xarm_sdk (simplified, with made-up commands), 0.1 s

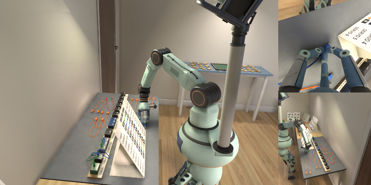R 309 -281 21, -9 54 -84, 80 54 26, 5, tips 0 -10 147, 10 6 146, -8 5 147. Base. Camera 271 1013 843, 6 -91 -41, -100 -8 4
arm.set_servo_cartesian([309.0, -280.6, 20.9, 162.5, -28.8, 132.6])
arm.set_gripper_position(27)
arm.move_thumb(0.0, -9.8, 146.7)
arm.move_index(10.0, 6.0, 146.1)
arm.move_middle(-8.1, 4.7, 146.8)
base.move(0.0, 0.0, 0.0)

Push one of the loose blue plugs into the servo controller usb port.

arm.set_servo_cartesian([309.0, -280.6, 23.6, 162.6, -28.7, 132.6])
arm.set_gripper_position(0)
arm.move_thumb(0.0, -3.7, 143.7)
arm.move_index(3.7, 2.3, 142.4)
arm.move_middle(0.0, 0.6, 142.7)
